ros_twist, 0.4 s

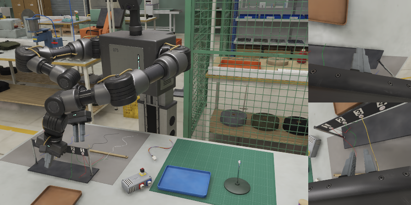R 456 -22 913, 41 38 -83, 32 -91 -26, 20. L 622 -25 877, 15 -28 -95, 27 -91 31, 0. Base. Camera 1154 894 1537, -75 -54 -38, -58 82 -3

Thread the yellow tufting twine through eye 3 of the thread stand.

right_twist: {linear: {x: -0.087, y: 0.072, z: -0.042}, angular: {x: -0.39, y: 0.52, z: -0.07}}
right_gripper: {position: 0.020}
left_twist: {linear: {x: 0.019, y: -0.007, z: -0.062}, angular: {x: 0.02, y: -0.07, z: 0.03}}
left_gripper: {position: 0.000}
cmd_vel: {linear: {x: 0.000, y: 0.000}, angular: {z: 0.000}}
